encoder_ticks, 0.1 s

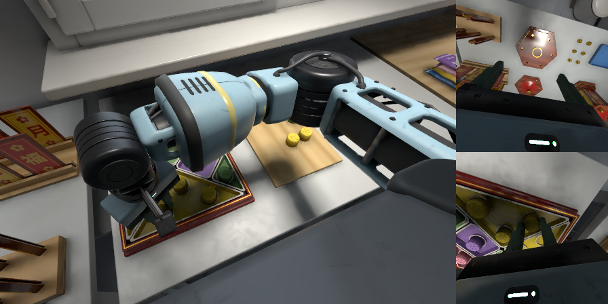R joints 113 7 -88 106 80 -94 67, 396 42 47, 0 0 -100, -51 86 0, 31. L joints 35 113 12 89 114 -102 4, 405 561 308, 0 0 -100, 0 100 0, 110. Torso joints 305. Base. Head -23 55. Camera 212 -28 455, 53 -22 -82, -39 -92 0
3338,2133,1049,3253,2962,982,2812,31,2446,3338,2182,3065,3344,883,2096,110,305,0,0,2048,1787,2673

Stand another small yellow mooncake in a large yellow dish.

3335,2133,1046,3253,2958,984,2812,46,2446,3338,2182,3065,3344,883,2096,110,305,0,0,2048,1788,2673
